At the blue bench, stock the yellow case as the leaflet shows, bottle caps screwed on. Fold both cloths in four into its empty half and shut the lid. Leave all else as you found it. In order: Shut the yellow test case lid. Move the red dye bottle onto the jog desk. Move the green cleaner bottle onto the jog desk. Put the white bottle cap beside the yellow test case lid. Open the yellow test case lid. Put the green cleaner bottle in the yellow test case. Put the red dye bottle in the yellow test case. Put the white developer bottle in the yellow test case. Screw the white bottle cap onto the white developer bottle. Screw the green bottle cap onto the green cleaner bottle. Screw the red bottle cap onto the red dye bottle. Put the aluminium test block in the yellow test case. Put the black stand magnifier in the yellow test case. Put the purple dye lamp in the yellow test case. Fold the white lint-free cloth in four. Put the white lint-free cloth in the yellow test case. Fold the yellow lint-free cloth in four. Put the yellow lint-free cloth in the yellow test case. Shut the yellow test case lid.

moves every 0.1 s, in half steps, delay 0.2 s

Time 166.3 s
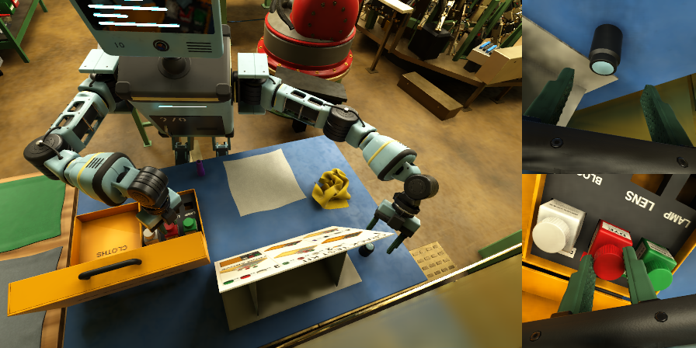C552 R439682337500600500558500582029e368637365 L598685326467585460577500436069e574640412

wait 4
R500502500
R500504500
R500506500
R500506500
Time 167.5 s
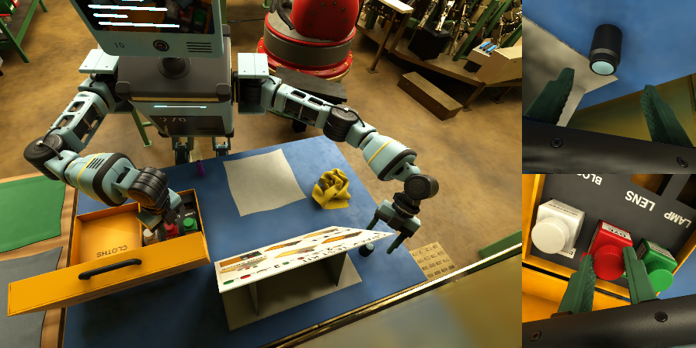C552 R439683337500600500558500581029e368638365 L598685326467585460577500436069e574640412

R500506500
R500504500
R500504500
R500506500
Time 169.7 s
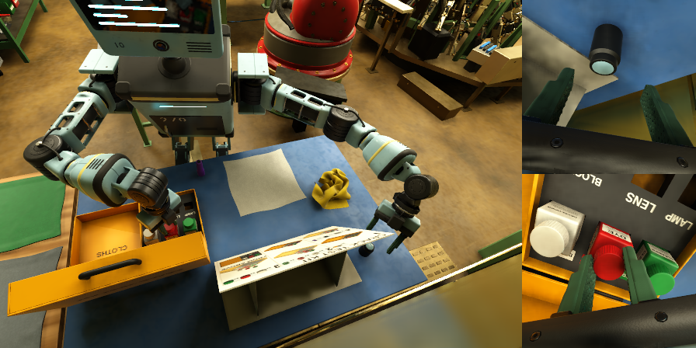C552 R439683337500600500558500581029e368638365 L598685326467585460577500436069e574640412

R507504499
hold
R505504498
R506504496
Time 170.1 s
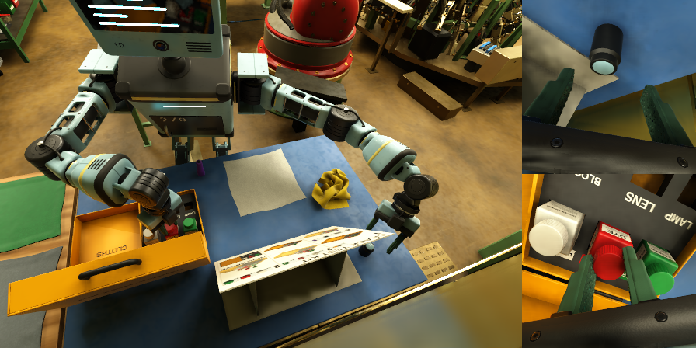C552 R439683337499600500558500581029e369638365 L598685326467585460577500436069e574640412

R505504494
hold
hold
R502504496
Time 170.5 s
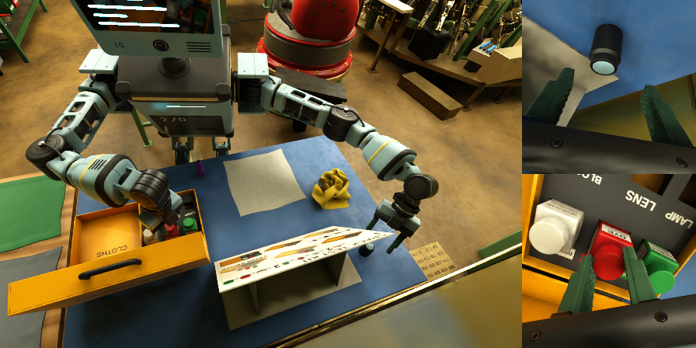C552 R439683337499600501558500581029e369638365 L598685326467585460577500436069e574640412

R499504497
R498504499
R498504499
R498504499
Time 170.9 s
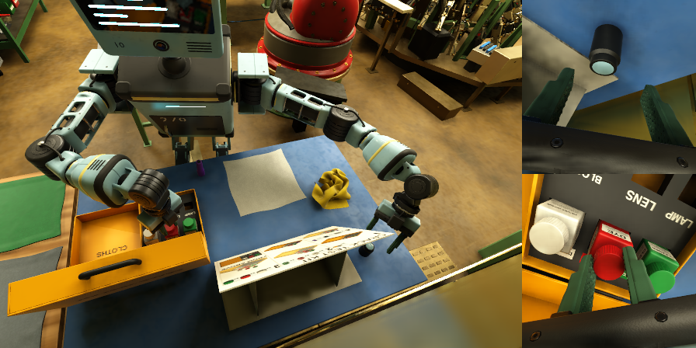C552 R439683337500600501558500582029e368638365 L599685326467585460577500436069e574640412

R497506501
hold
R497504501
hold
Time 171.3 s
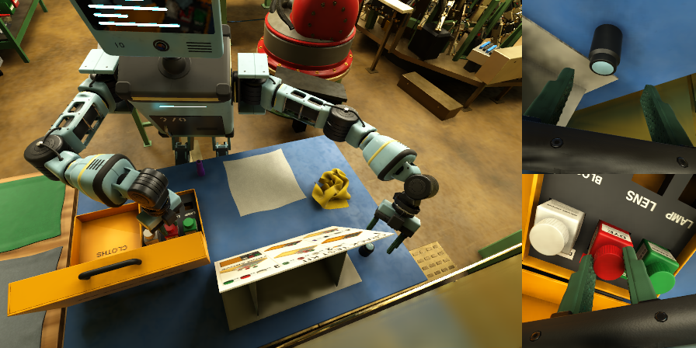C552 R439683337501600500558500582029e367638365 L599685326467585460577500436069e574640412

R496504500
R496506500
R497506503
hold
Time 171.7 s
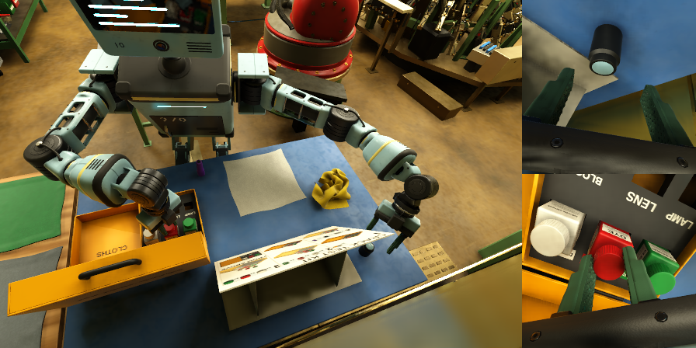C552 R439683337501600500558499581029e367638365 L599685326467585460577500436069e574640412

R498504504
R497504505
R499506506
R500506504
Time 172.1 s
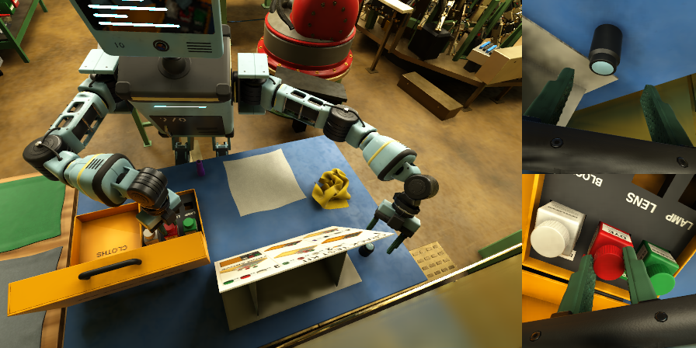C552 R438683337501600499558500581029e367638365 L599685326467585460577500436069e574640412

R502506505
R504504506
R506506507
hold
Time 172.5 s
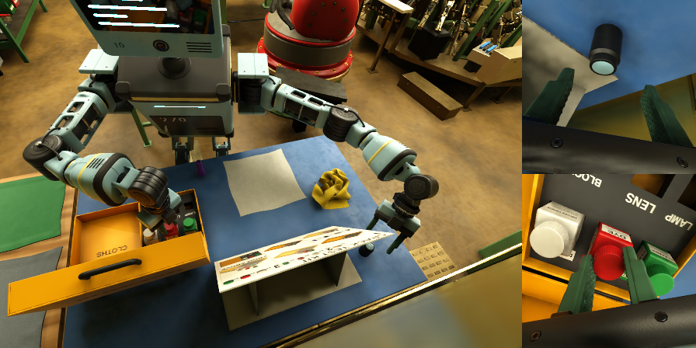C552 R439683337500600499558501581029e367638365 L598685326467585460577500436069e574640412

R506504505
R505504503
R504504502500500500500
R503504499
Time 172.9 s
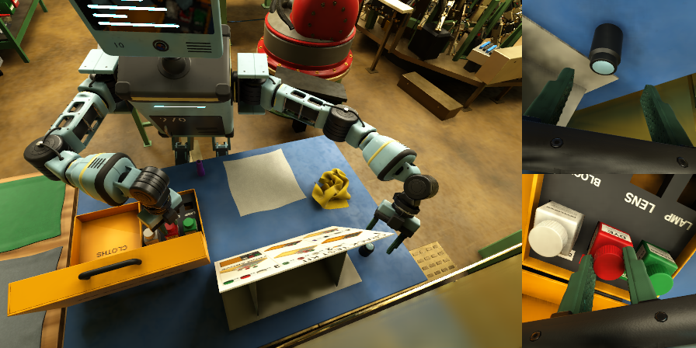C552 R439683337499600499558501581029e368638365 L598685326467585460577500436069e574640412

R504504500498500499500
R507500499
R507498499
R504498495
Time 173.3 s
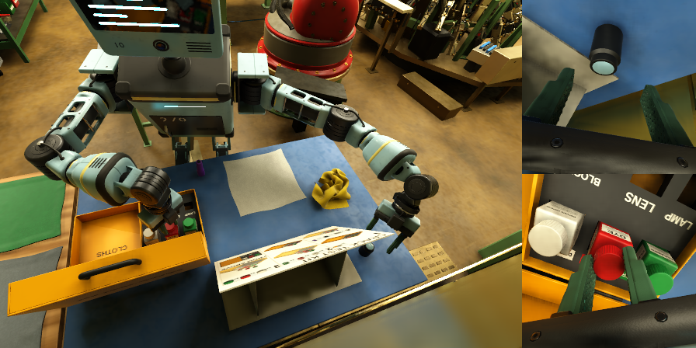C552 R439683337498600498558502581029e368638365 L598685326467585460577500436069e574640412

R504502495
R503504497
R503506499
R503506497
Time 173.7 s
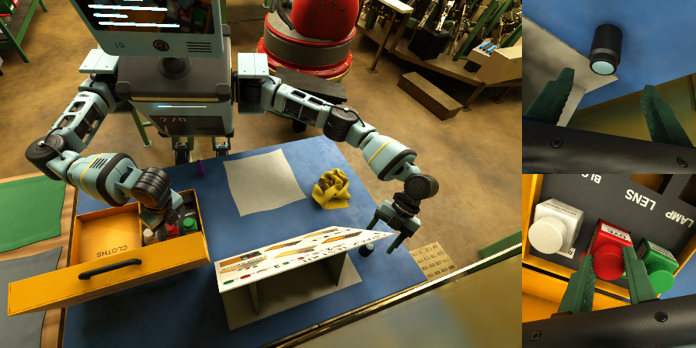C552 R439683337499600499558502581029e369638365 L598685326467585460577500436069e574640412

R502506496
R499504497
R496504498
hold
R496506498
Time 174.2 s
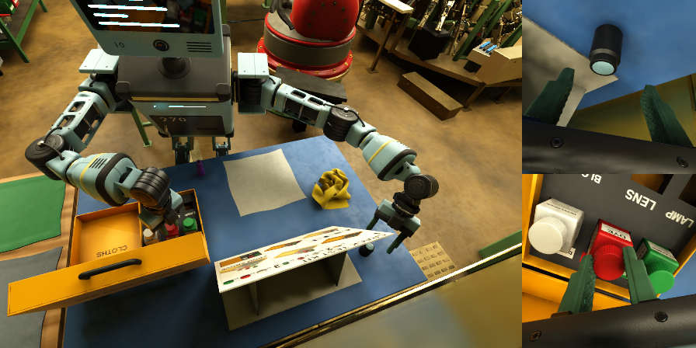C552 R439683337499600499558501581029e368638365 L599685326467585460577500436069e574640412

R496506500
R497504503
R497504501
R498506499501502503500
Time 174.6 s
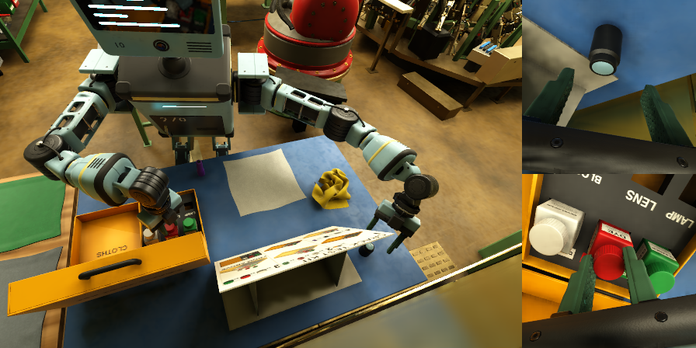C552 R439683337500600498558502581029e367638365 L599685326467585460577500436069e574640412

hold
R497506501499498502500
R497504501499494502500
R500504500
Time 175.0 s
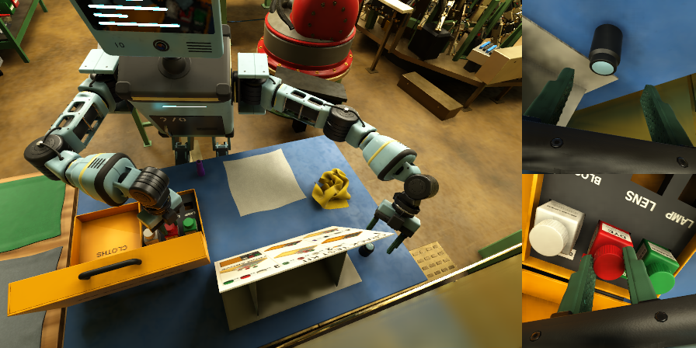C552 R439683337500600498558502581029e367638365 L599685326467585460577500436069e574640412

R498506499501500503500
R498506499500506500500
R500504500500506500500
R498504499499500502500
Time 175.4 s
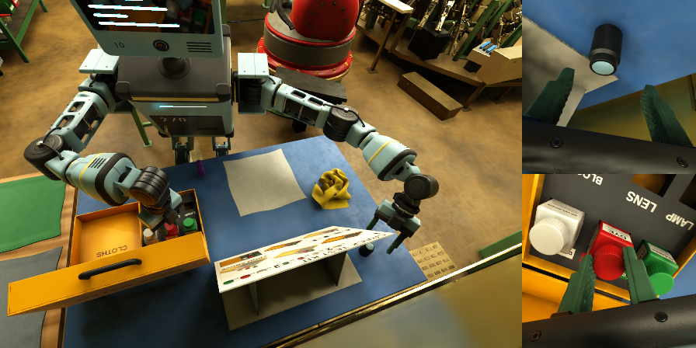C552 R439683337500600498558502581029e367638365 L599685326467585460577500436069e574640412

R498506499499494502500
hold
R499504497
R498504499500504500500
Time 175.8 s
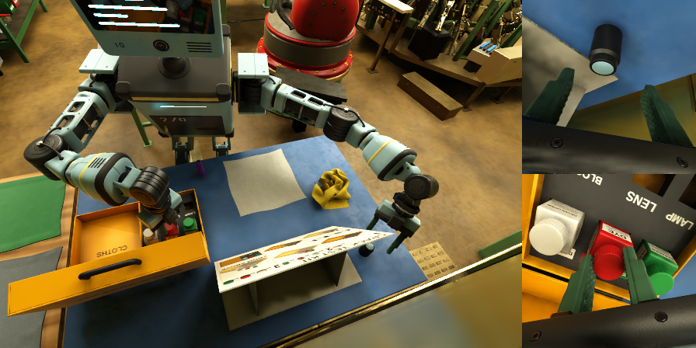C552 R439683337499600498557502582029e367638365 L598685326467585460577500436069e574640412

R496506498499508502500
R496506498499504502500
R498504499499496502500
R497504501499492502500
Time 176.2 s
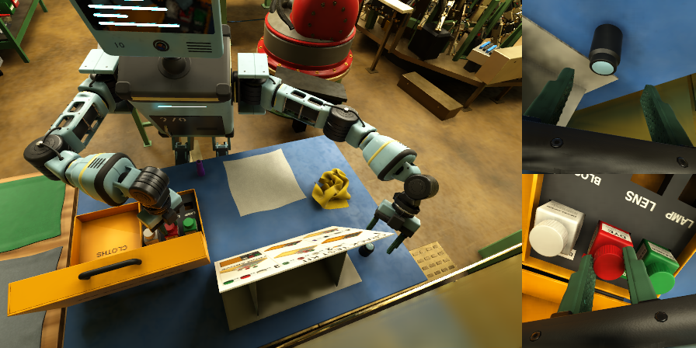C552 R439683337500600499559501580029e367638365 L599685326467585460577500436069e574640412

R496506500499496502500
R497506501499504502500
R498504499501508503500
R500506500
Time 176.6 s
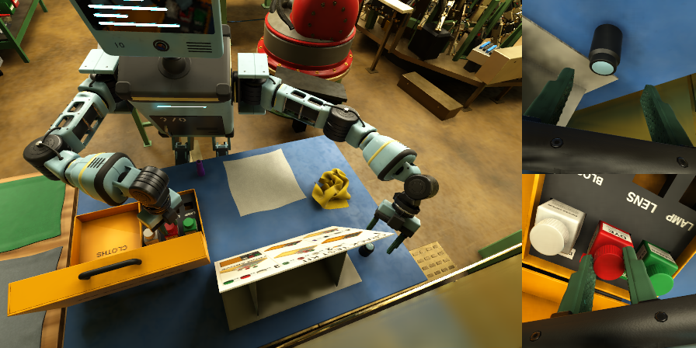C552 R439683337500600498558502581029e367638365 L598685326467585460577500436069e574640412

R499506502499498502500
R500504500500492500500
hold
R500506500500502500500
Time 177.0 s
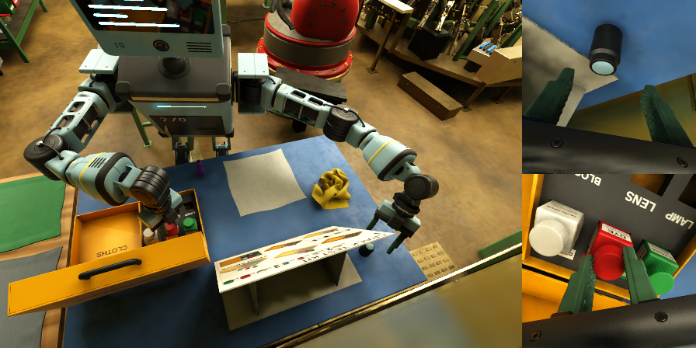C552 R439683337499600498557502582029e367638365 L598685326467585460577500436069e574640412

R503504499499508502500
R501506498
R499504497500498500500
R497504497500494500500
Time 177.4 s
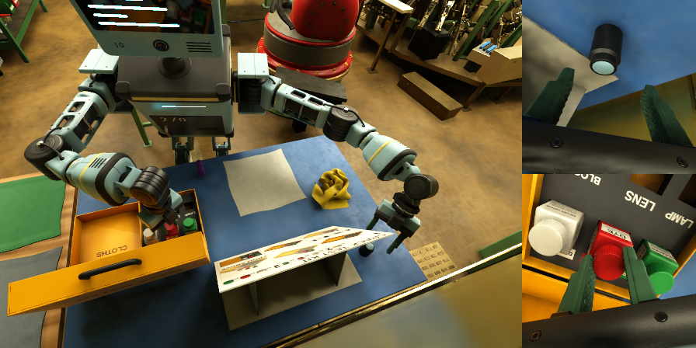C552 R439683337499600498559502580029e368638365 L598685326467585460577500436069e574640412

R497506497500494500500
R496506498499500502500
R494504499499506502500
R496504500499506502500
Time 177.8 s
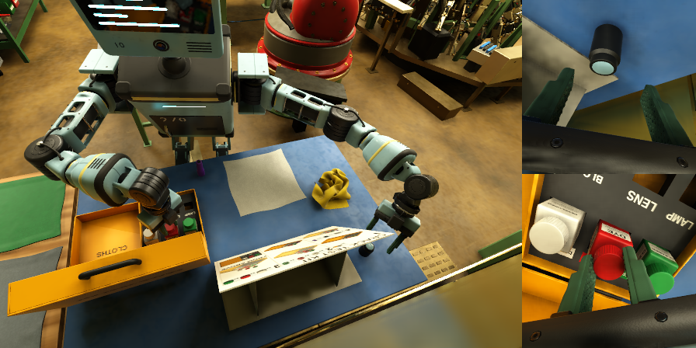C552 R439683337500600499558501582029e368638365 L599685326467585460577500436069e574640412

R496506500
R495506502499496502500
R497506503499492502500
R499504502501496503500
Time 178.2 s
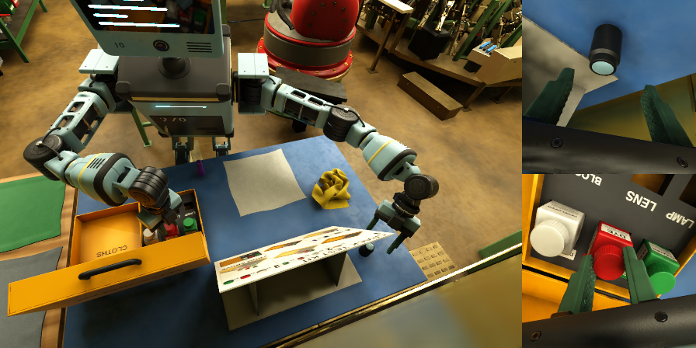C552 R439683337500600498558501581029e367638365 L599685326467585460577500436069e574640412

R501506503501504503500
R501506503499508502500
R501506503
R504504502502496501500
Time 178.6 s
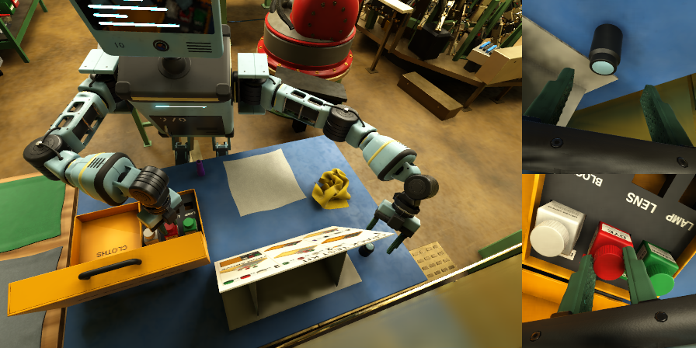C552 R439683337499600498559502581029e367638365 L598685326467585460577500436069e574640412

R504504502502492501500
R504506500
R503506499500502500500
R503504499500506500500
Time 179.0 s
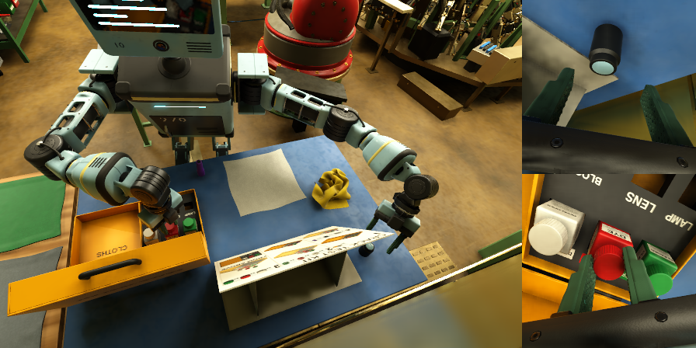C552 R439683337499600498557502582029e368638365 L598685326467585460577500436069e574640412

R505504498
R503504497501498498500
R502504496499494497500
R502504496
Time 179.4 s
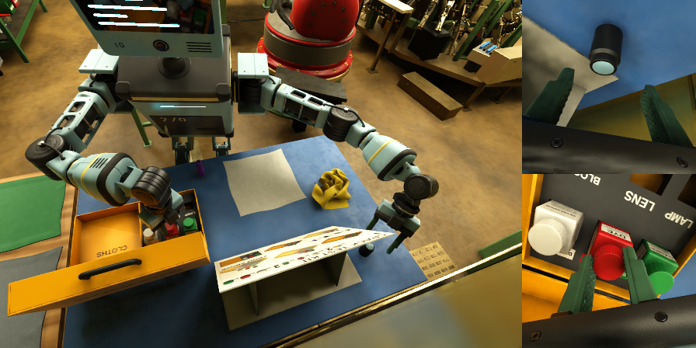C552 R439683337499600499558502581029e369638365 L598685326467585460577500436069e574640412

R502504496500500500500
R500504496498506499500
R497506497498506499500
R496504498498500499500
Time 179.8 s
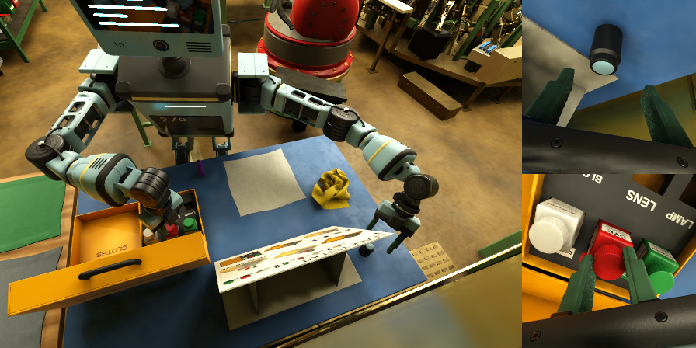C552 R439683337499600499559501581029e368638365 L599685326467585460577500436069e574640412

R497504497499494502500
R495504497499494502500
R492506498
R494506499499506502500
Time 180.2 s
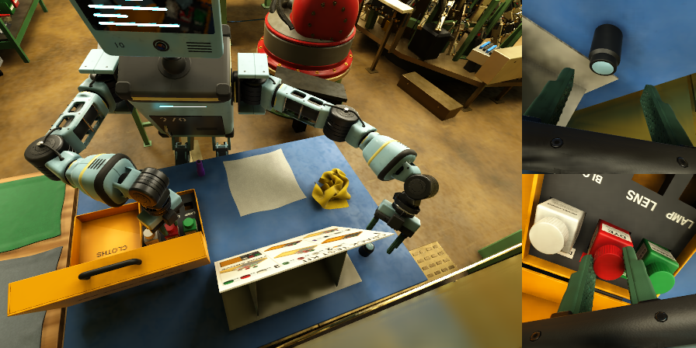C552 R439683337500600499557501582029e368638365 L599685326467585460577500436069e574640412

R496504500499508502500
R495504502
R497506503498496504500
R498506504500492504500
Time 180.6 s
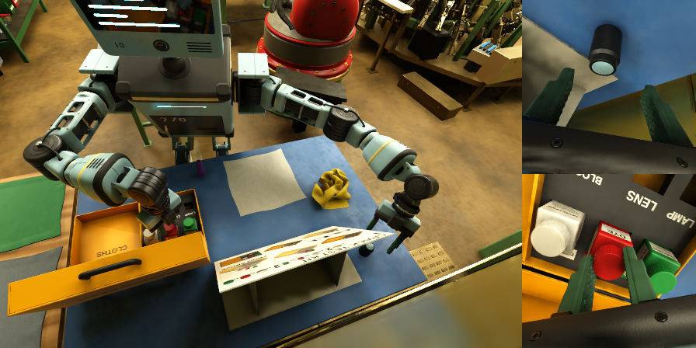C552 R438683337500600498559501581029e367638365 L599685326467585460577500436069e574640412

R498506504501496503500
R499506502502504501500
R502506501502508501500
R504504500
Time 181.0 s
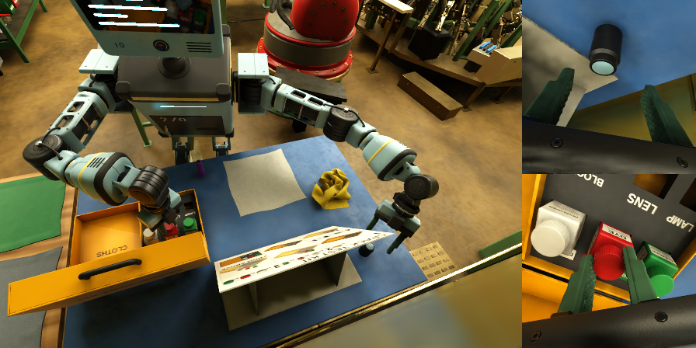C552 R438683337500600498558502581029e367638365 L598685326467585460577500436069e574640412

R504504500499496502500
R500506500499492502500
R501506498
R499504497500502500500
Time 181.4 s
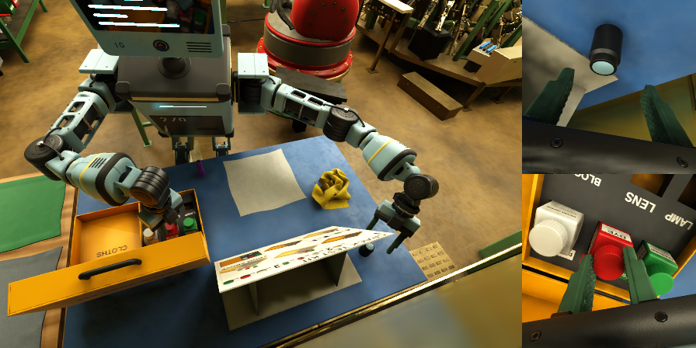C552 R439683337499600499557502582029e368638365 L598685326467585460577500436069e574640412

R499504497498506499500
R501504498498506499500
R502506496498500499500
R500504496500494500500
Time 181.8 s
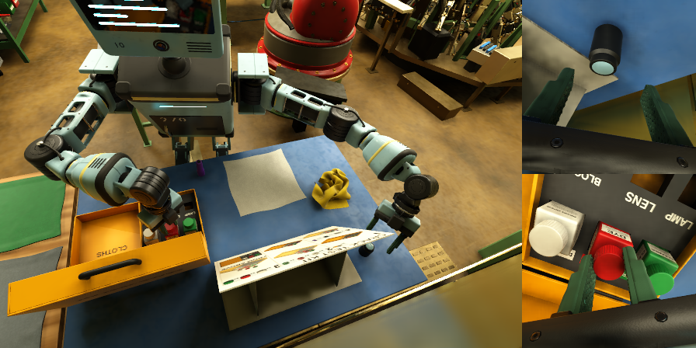C552 R439683337499600499559502581029e368638365 L598685326467585460577500436069e574640412

R499504497499494502500
R500504500497500501500
R498506499497506501500
R498506499500506500500
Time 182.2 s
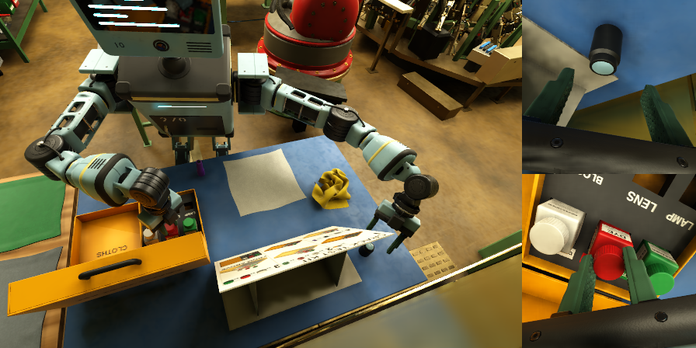C552 R439683337499600498558502581029e368638365 L598685326467585460577500436069e574640412

R498504499500500500500
R499504502499494502500
R497506501499494502500
hold
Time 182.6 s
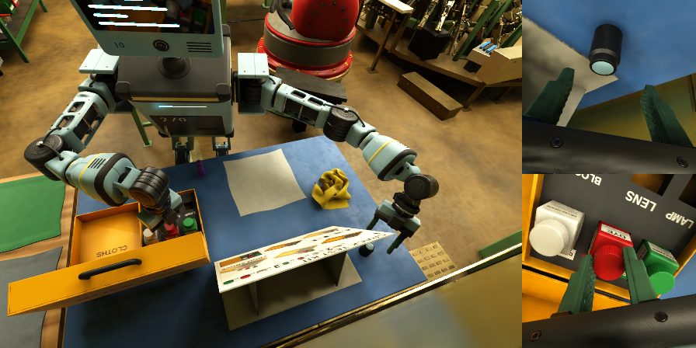C552 R439683337499600498557502582029e368638365 L598685326467585460577500436069e574640412

R500504500500504500500
R499504502500508500500
R499506502
R503506499500496500500
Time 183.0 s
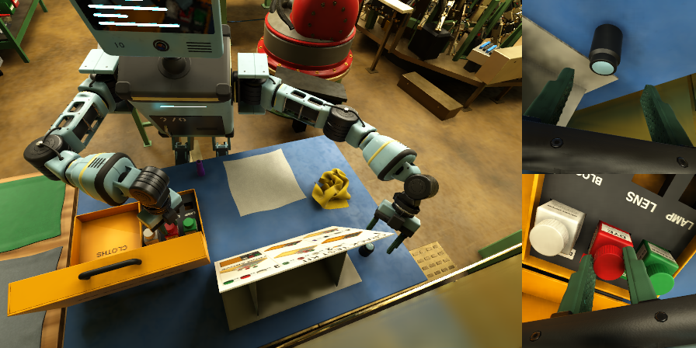C552 R439683337499600498559502581029e367638365 L598685326467585460577500436069e574640412

R503504499501492503500
hold
R501506498500502500500
R501504498498508499500
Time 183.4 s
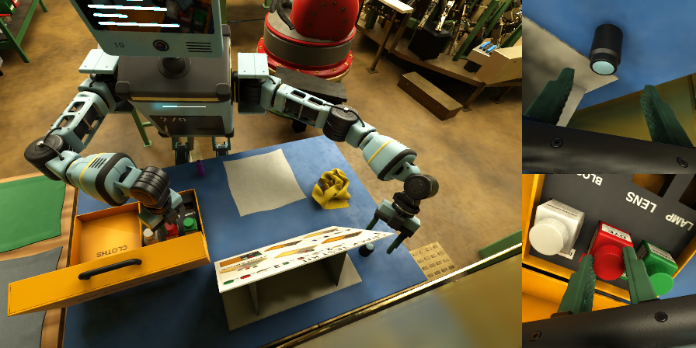C552 R439683337499600499557502582029e368638365 L598685326467585460577500436069e574640412

R499504497
R499504497500498500500
R500506496500492500500
R497504497
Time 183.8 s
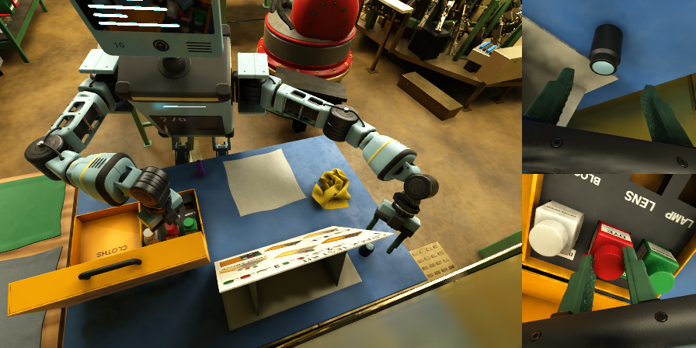C552 R439683337499600499558501581029e368638365 L598685326467585460577500436069e574640412

R497504501497500501500
R497504501497506501500
R498506499499506502500
R496506498500504500500
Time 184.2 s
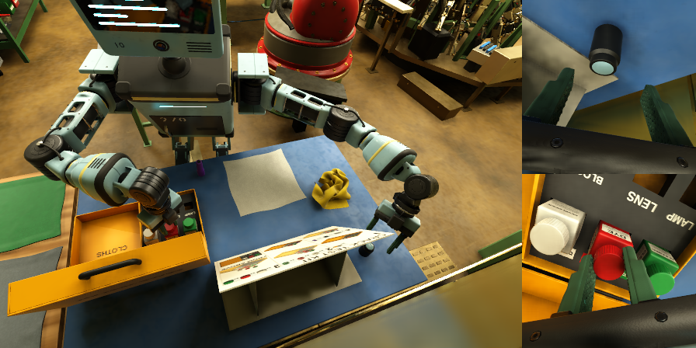C552 R439683337499600498558502581029e367638365 L598685326467585460577500436069e574640412

hold
hold
hold
R498506499499510502500
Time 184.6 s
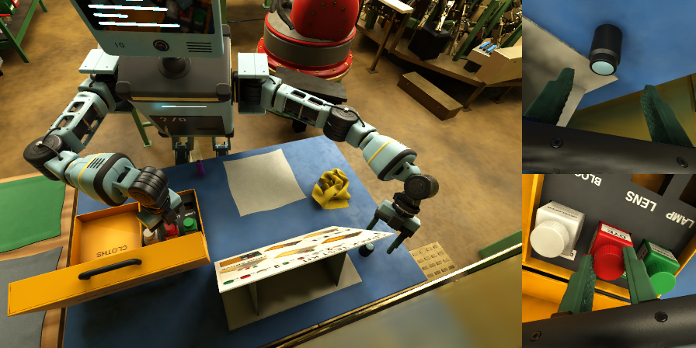C552 R439683337500600498560501580029e367638365 L598685326467585460577500436069e574640412

R498504499499532502500
R498504499500554500500
R498504499500570500500
R498504499498578499500
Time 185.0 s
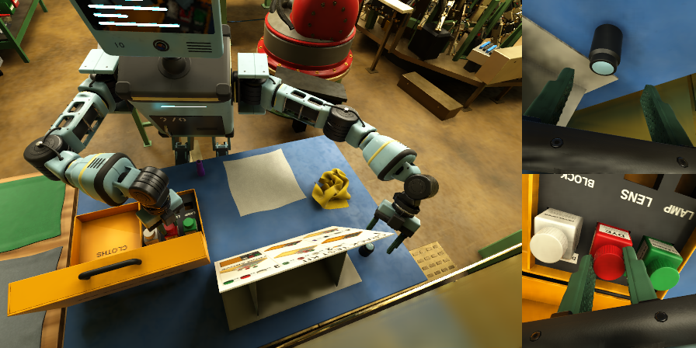C552 R439683337500600498576501565029e367638365 L598685326467585460577500436069e574640412

R498504499498580499500
R498504499498580499500
R498504499501580498500
R498504499501580498500
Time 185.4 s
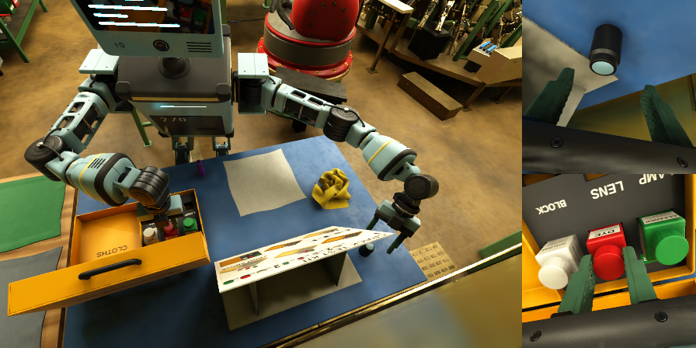C552 R439684337499600498600501504029e367639365 L598685326467585460577500436069e574640412

R498504499498580499500
R498504499498580499500
R498504499498580499500
R498504499500580500500
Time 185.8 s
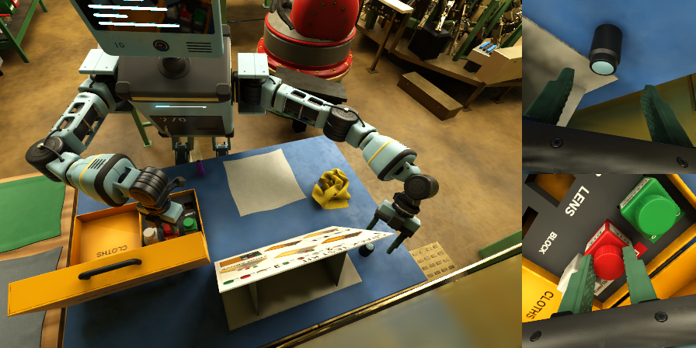C552 R439684337499600498589500454029e367640365 L599685326467585460577500436069e574640412

R498504499501580498500
R498504499499580497500
R498504499498580499500
R498504499498580499500
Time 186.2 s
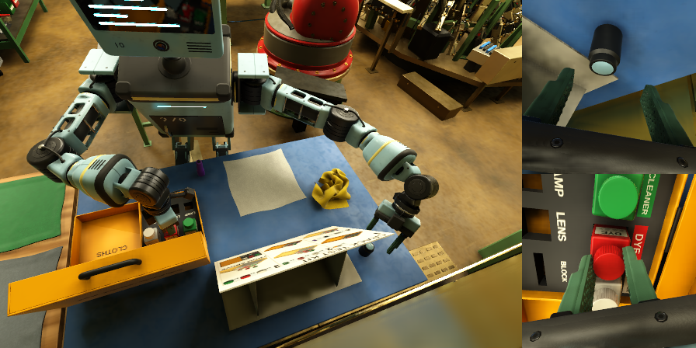C552 R439684337499600499547499412029e368641365 L598685326467585460577500436069e574640412

R498506499499580497500
R498506499499580497500
R498504499498580499500
R499504497500580500500
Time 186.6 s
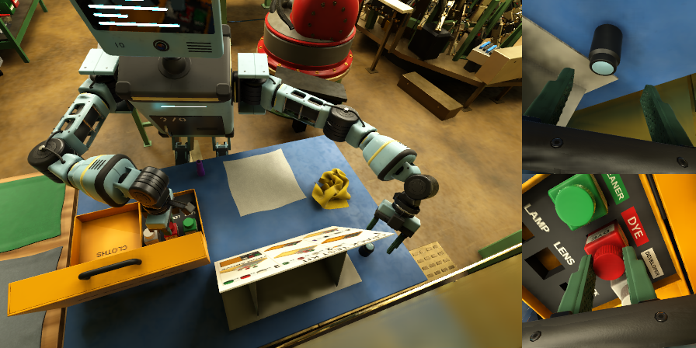C552 R439684337499600498489498401029e368642365 L598685326467585460577500436069e574640412

R499504497501580498500
R498504499498580499500
R498504499498580499500
R498504499498580499500
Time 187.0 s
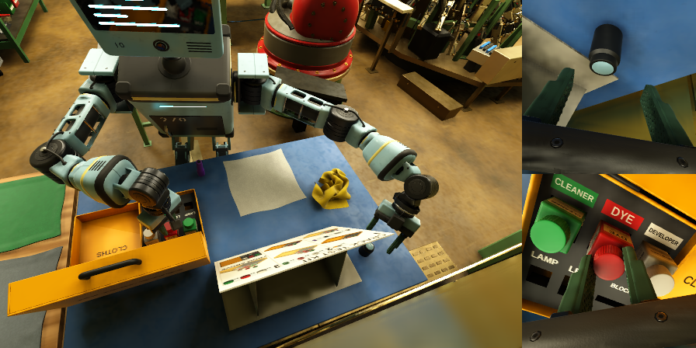C552 R439684337499600499429499429029e368643365 L598685326467585460577500436069e574640412

R498504499498580499500
R498504499498580499500
R498506499498578499500
R498506499498578499500
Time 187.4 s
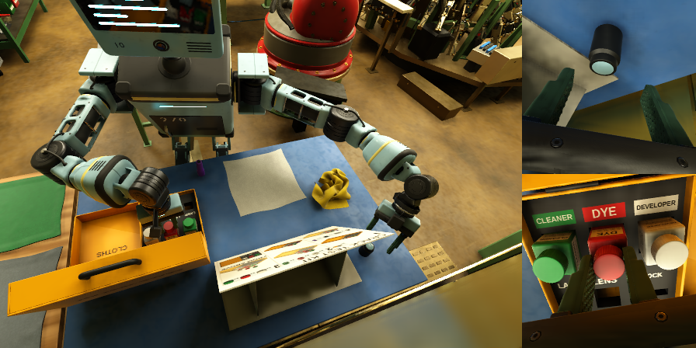C552 R438684337500600499402499482029e368644365 L598685326467585460577500436069e574640412

R499504497500578500500
R499504497500580500500
R500504500498580499500
R500504500498578499500
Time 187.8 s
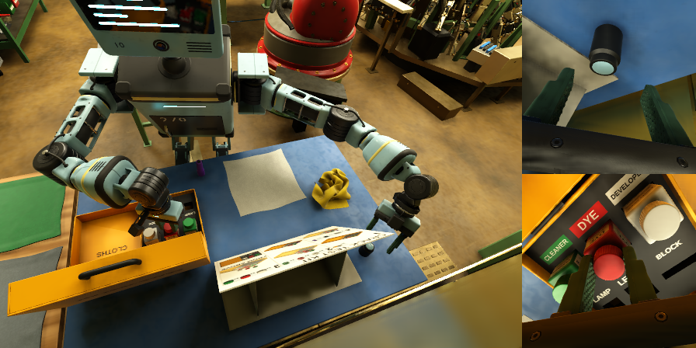C552 R439684337500600499405500533029e369645365 L598685326467585460577500436069e574640412

R498504499498578499500
R498504499498578499500
R498504499500578500500
R500504500500580500500
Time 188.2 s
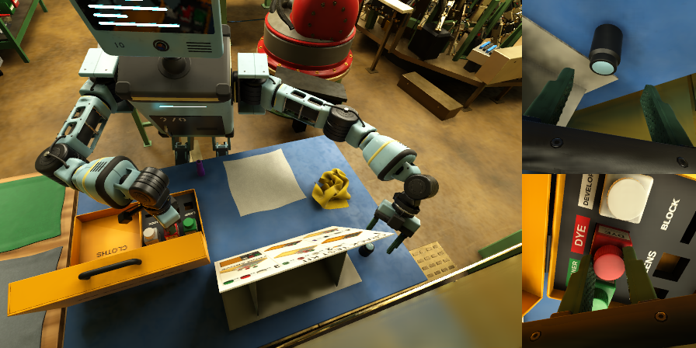C552 R438684337499600498445501584029e369647366 L599685326467585460577500436069e574640412

R500504500498576499500
R498504499498556499500
R498504499501532498500
R498504499500516500500
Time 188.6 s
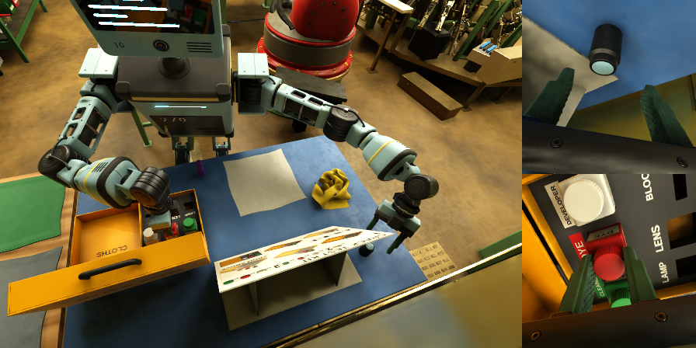C552 R439684337499600498487502599029e370649366 L598685326467585460577500436069e574640412

hold
hold
R500500500500500500500
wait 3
R500500500500500500511
hold
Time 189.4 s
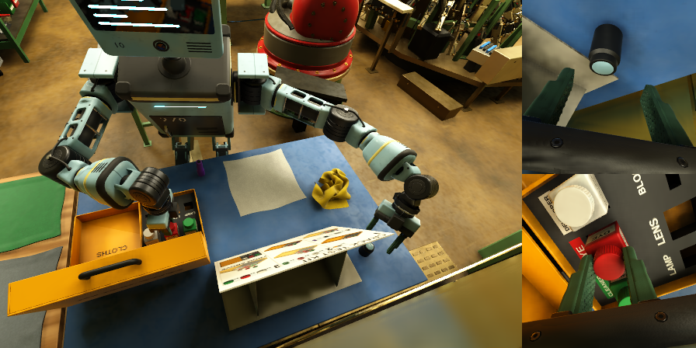C552 R438684337499600498494502600029e370649366 L598685326467585460577500436069e574640412

hold
hold
R500500500500498500500
R500502500499466502500e495478497
R498502499501424503500e486452496
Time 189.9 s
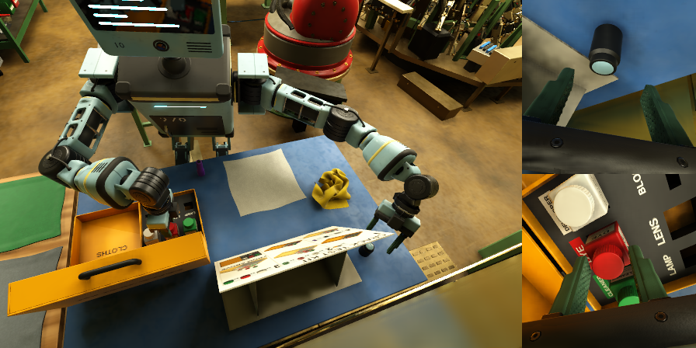C552 R438684337499600498493502600040e370649366 L598685326467585460577500436069e574640412

R498502499501404503500
R501500498501400503500
R500500500501400503500
R500500500501400503500
